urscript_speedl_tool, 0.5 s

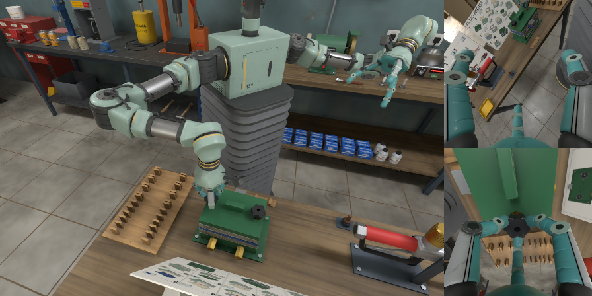R -34 592 442, 0 100 0, -82 0 -57, 30, tips 0 -24 146, 20 11 146, -19 10 146. L 501 344 696, -61 61 -51, -64 0 77, 142, tips 0 82 147, 71 -41 147, -71 -41 147. Base. Camera 747, 0 66 75, 100 0 0

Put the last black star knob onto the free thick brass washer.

speedl(in_tool([0.002, -0.001, -0.025, 0.00, -0.01, -0.25]), a=5) # right
rq_move(193) # right
set_thumb([0.000, -0.054, 0.024]) # right
set_index([0.058, 0.035, 0.034]) # right
set_middle([-0.052, 0.037, 0.032]) # right
speedl(in_tool([0.000, 0.000, 0.001, 0.00, 0.00, 0.00]), a=5) # left
rq_move(0) # left
set_thumb([0.000, 0.000, 0.000]) # left
set_index([0.000, 0.000, 0.000]) # left
set_middle([0.000, 0.000, 0.000]) # left
set_base([0.000, 0.000, 0.000])
